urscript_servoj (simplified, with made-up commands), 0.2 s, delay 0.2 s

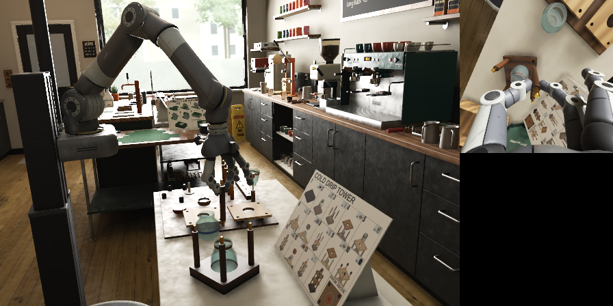R joints 36 40 -19 95 5 56 -106, 447 -437 1032, 4 3 -100, 90 44 5, 10, tips 0 -19 175, 30 95 176, 0 14 178, -30 95 176. Torso joints 886. Base. Camera 119 -1527 1427, 30 92 -25, 95 -32 -4
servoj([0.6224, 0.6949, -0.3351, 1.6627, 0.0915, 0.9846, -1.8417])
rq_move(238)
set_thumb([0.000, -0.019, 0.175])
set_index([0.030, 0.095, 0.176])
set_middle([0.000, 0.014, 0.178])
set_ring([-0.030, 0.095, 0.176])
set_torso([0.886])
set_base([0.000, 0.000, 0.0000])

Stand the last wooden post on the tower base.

servoj([0.6561, 0.8044, -0.2942, 1.6676, 0.1771, 0.8384, -1.8399])
rq_move(255)
set_thumb([0.000, 0.008, 0.161])
set_middle([0.000, -0.029, 0.151])
set_base([0.000, 0.000, -0.0003])
